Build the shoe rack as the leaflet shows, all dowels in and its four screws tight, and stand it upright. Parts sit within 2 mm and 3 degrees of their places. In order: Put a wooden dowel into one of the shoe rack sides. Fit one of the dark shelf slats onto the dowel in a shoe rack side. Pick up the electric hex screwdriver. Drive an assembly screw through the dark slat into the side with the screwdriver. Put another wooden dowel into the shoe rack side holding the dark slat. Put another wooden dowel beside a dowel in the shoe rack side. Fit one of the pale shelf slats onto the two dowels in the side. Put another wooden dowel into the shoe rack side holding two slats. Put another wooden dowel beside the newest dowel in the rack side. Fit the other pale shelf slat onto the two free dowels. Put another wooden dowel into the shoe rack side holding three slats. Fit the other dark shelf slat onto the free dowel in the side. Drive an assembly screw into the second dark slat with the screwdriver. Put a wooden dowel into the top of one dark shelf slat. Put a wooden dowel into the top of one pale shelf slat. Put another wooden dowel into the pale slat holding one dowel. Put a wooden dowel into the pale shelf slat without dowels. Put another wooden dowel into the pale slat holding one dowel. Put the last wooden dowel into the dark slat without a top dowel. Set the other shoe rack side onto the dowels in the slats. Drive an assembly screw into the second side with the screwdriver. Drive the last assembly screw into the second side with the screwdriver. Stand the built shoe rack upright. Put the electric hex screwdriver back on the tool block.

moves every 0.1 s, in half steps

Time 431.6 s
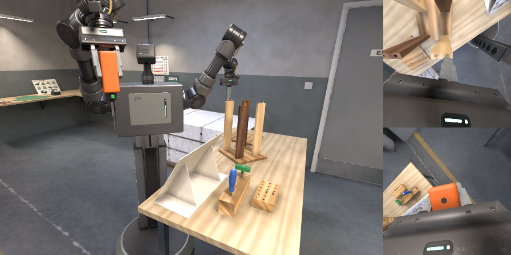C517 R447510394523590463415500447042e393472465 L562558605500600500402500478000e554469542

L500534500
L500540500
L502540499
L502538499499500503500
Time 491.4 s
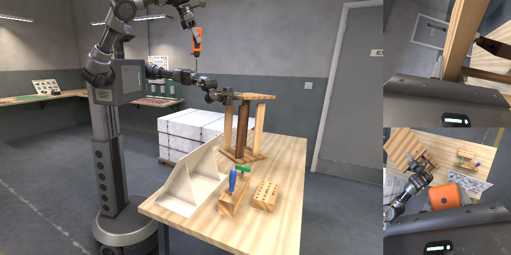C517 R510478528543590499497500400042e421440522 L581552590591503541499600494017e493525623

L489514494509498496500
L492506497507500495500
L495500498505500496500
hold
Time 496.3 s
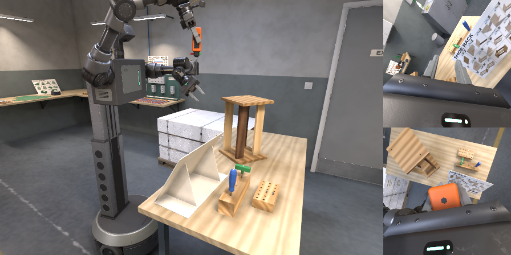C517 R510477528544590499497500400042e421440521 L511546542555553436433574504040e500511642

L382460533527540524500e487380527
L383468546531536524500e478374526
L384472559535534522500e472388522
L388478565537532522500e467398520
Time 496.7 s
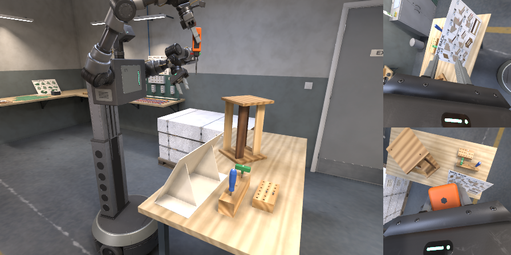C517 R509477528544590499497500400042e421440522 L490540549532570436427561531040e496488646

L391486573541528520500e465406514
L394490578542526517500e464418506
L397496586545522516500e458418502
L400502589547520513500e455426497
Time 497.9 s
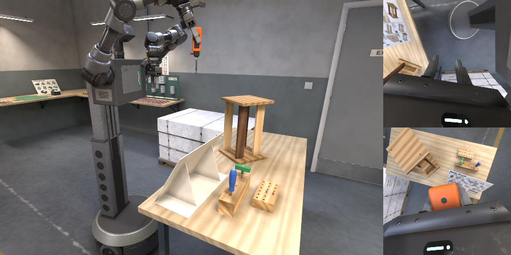C517 R509477528543590499497500400042e421440522 L441541589500600499438501578040e476456641

L493500505503500501500
hold
hold
hold
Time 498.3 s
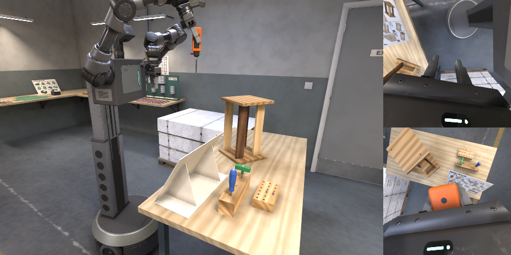C517 R510477528544590499498500400042e421440521 L441541590500600500438500578040e475455640

L498500501
B500500503
B500500513
B500500529
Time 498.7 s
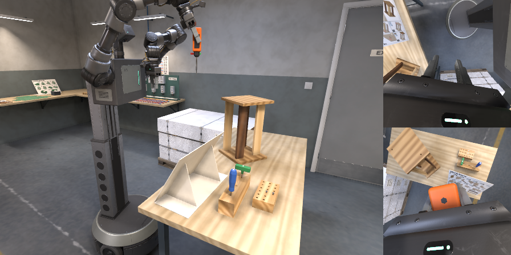C517 R510477530544590500499500400042e422440522 L441541590500600500437500577040e475455642

R502498506 B500500544
B500500555
R502498510 L501500508 B500500565
B500500572
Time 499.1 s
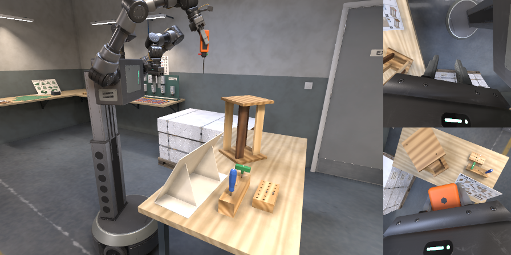C517 R520477548543590505512500401042e435440531 L443541599500600500427500569040e469455657

R496496506 B500500574
B500500574
B500500570
B500500563
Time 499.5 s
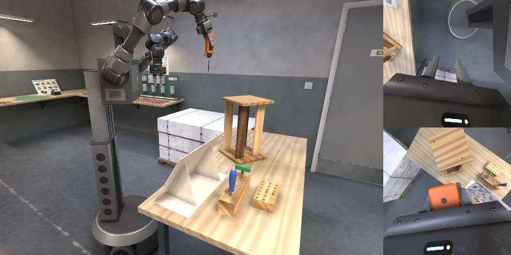C517 R529477583541590514533500406042e450440547 L443541615500600500414500551040e456455677

R498498496 B500500555
B500500542
B500500528
R497498493 B500500514
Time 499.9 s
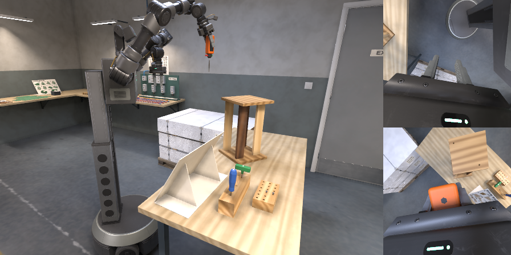C517 R531477608538590520547500412042e457440557 L441541627500600500407500537040e446455687

R498498490 L500500494 B503500503
B509500499
B517500499
B526500500
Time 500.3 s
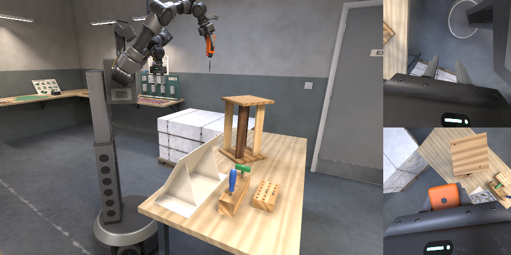C517 R533477608539590521548500412042e461440558 L443541626500600500407500536040e449455688

R509502507 B534500500
B541500499
B547500499
B553500500
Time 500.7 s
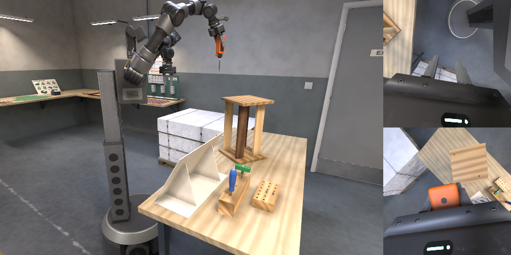C517 R551477613538590521548500412042e478440562 L461541631500600500407500536040e466455692

B558500500
B563500500
B566500501
B569500501
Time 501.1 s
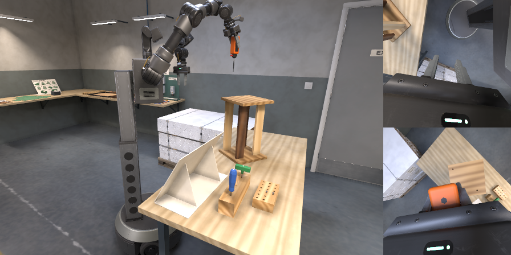C517 R576477618538590521548500412042e503440568 L486541637500600500407500536040e491455698

B571500501
B572500500
B572500500
B570500500
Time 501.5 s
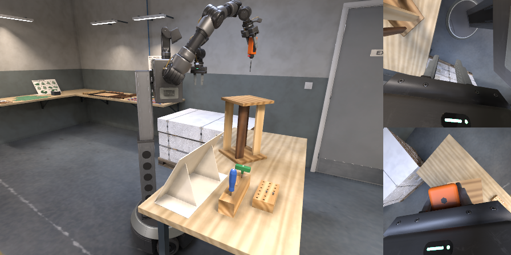C517 R606477625538590521548500412042e533440575 L516541644500600500407500536040e521455705

B567500501
B565500501
B560500500
B557500500
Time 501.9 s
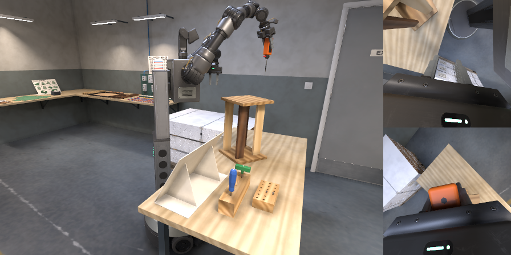C517 R631478631538590521548500412042e560440581 L540541649500600500407500536040e547455711

B551500500
B544500500
B538500500
B530500501
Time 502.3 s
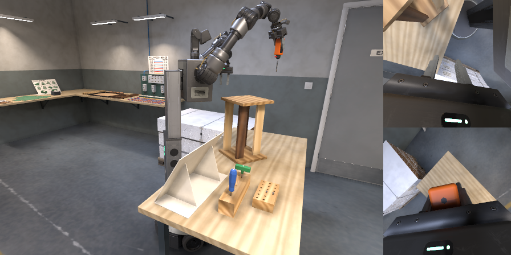C517 R651478636538590521548500412042e579440586 L561541654499600500407500536040e566455716

B523500501
B515500500
hold
B501500495
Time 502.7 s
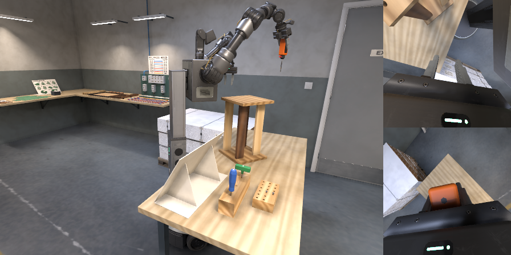C517 R660478638538590521548500412042e586440587 L569541656499600500407500536040e573455717

B500500484
B500500471
R500498494 B499500459
B499500449
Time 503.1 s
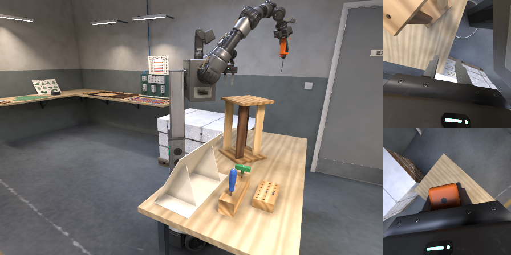C517 R658477626540590518541500409042e581440581 L569541651500600500410500543040e579455712

R501500493 L502500495 B500500440
R498498494 B500500432
L497498497500502500500 B500500426
R495496498 B500500422
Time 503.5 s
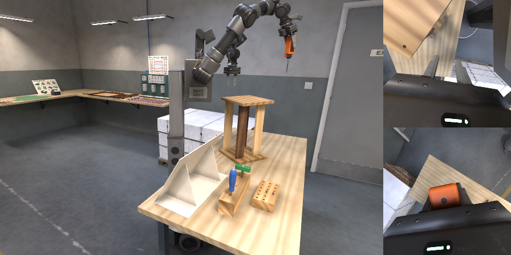C517 R654478599542590511526500403042e569440566 L571541639500600500418500558040e592455695

B500500422
B500500421
B500500425
B500500428
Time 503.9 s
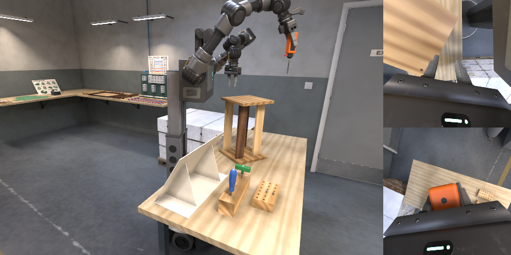C517 R639477560544590500500500400042e550440552 L569541620500600500436500577040e602455672

B500500435
B500500444
B500500452
R500498506 L500500504 B500500464
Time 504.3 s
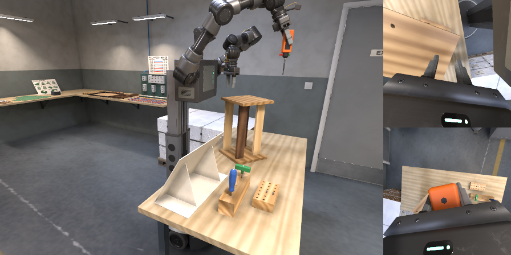C517 R625477539543590493484500401042e535440544 L565541609500600500449500586040e607455654

B500500476
B500500488
R503496507 L502500506500498500500
hold
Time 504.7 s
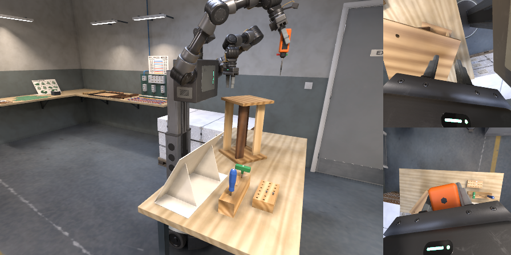C517 R619477532543590491478500402042e531440543 L563541606500600500455500589040e608455649

hold
R498498501
hold
hold
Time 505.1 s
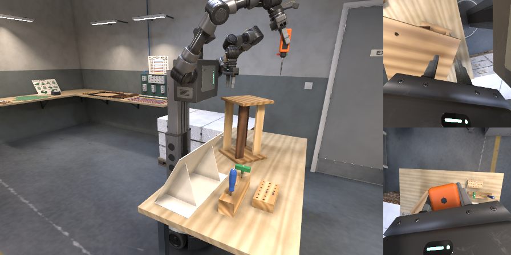C517 R619477533542590490478500402042e531440543 L564541606500600500454500589040e608455649

hold
hold
L502508504500500500460
L502518504
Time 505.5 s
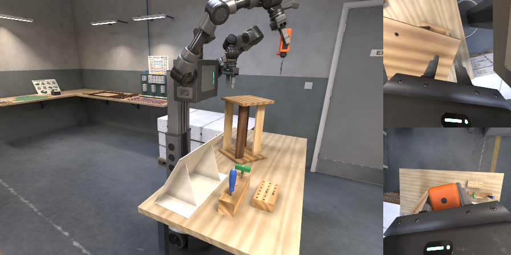C517 R619477533543590490478500402042e531440543 L564541606500600500454500589039e608456649

L503528503
L505532502
L505530502
L503528503
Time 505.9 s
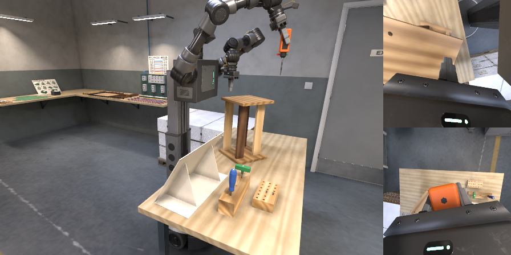C517 R619477533543590490478500402042e531440543 L565547607500600500454499589000e610460646

L502522504
L502516504
L501508502
hold
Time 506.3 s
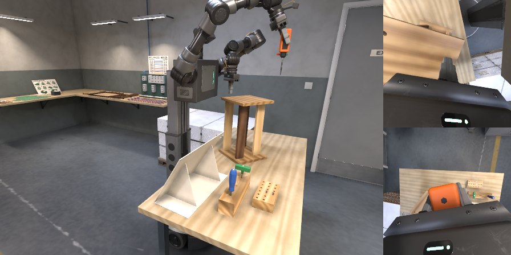C517 R619477533543590490478500402042e531440543 L565551607500600500454499589000e611462645

L500500500499500498500
hold
hold
L498506501
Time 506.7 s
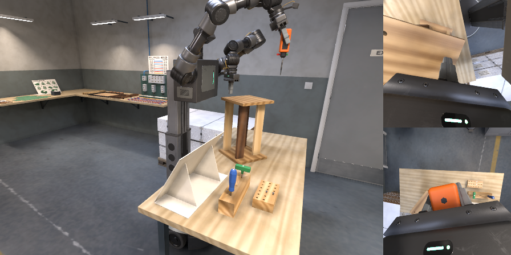C517 R619477533543590490478500402042e531440543 L565551607500600500454500589000e611462645

L498516501
L498524501
L498528501
L497530499498500501500
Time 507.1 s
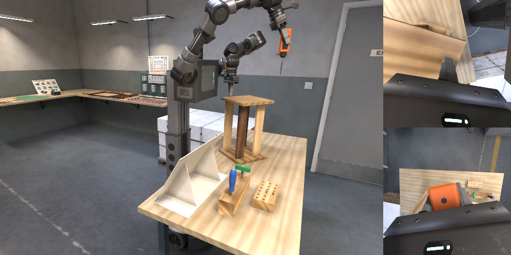C517 R619477533543590490478500402042e531440543 L565555607500600500454500589000e612464642

L498530501
L498526501
L498528501
L498546501
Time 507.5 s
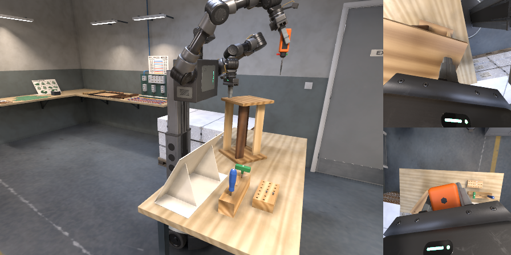C517 R619477533543590490478500402042e531440543 L565558607501600499454501589000e612467640

L498564501
L500564500
L503500497500500500510
L503500497500500500505
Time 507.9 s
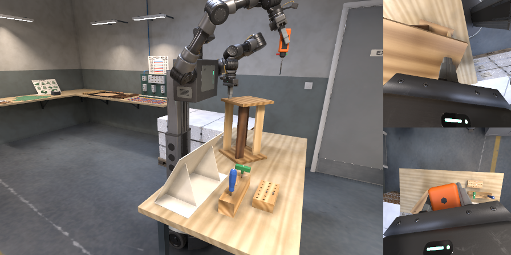C517 R619477533543590490478500402042e531440543 L565559607502600499454502589000e612467640

hold
L499500503501500502500
hold
L499496503
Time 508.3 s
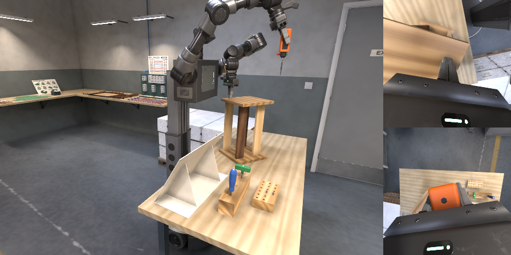C517 R619477533543590490478500402042e531440543 L565559606501600499454502589000e612467640

L498488501
L502472499501500502500
L510456498
L529448492501500502500
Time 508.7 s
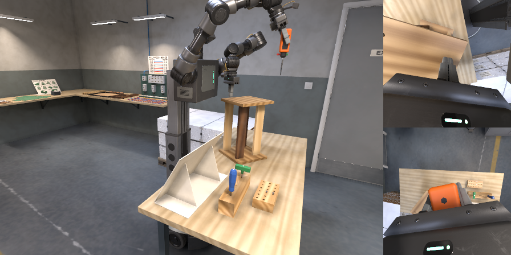C517 R619477533543590490478500402042e531440543 L566555606501600499454501589000e612464643

L553446482501500502500
L575452472e509478544
L593458464e496466543
L604472458e492474529
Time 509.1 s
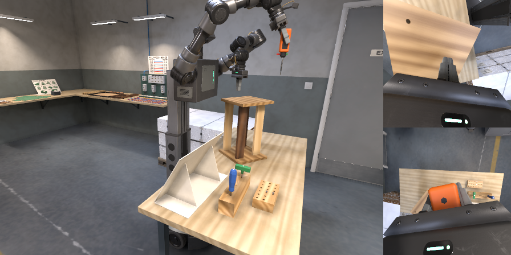C517 R619477533543590490478500402042e531439543 L580544601499600500454500589000e613459652

L611486454
L607506456
L599524462
L584534468
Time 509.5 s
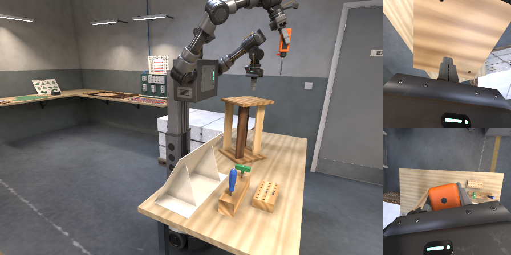C517 R619477533543590490478500402042e531440543 L601544592499600500454499589000e615461652

L564534476
L544530482
L530524488
L517516493
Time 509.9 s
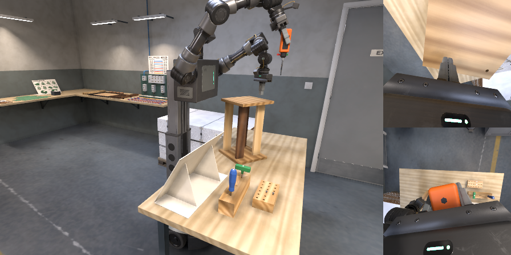C517 R619477533542590490478500402042e531440543 L611549588499600500454500589000e617466649

L507508497
hold
hold
hold
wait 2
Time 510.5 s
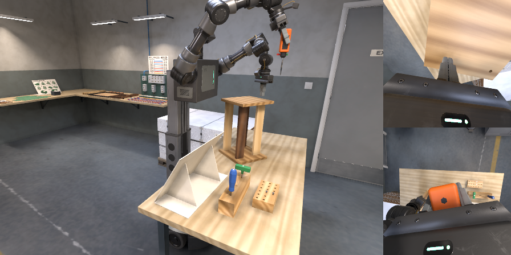C517 R619477533543590490478500402042e531440543 L613551588500600500454500589000e617466649

L498498501
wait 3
L498506501
L498516501
L498526501
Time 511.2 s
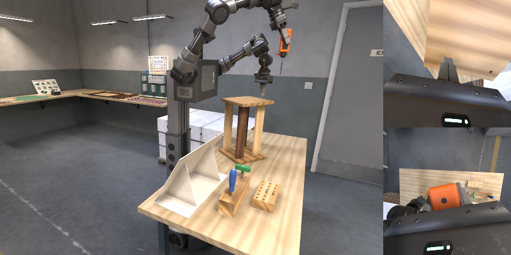C517 R619477533543590490478500402042e531440543 L612552588500600500454500589000e617467649

L500530500
L500530500
L500528500
L498524501
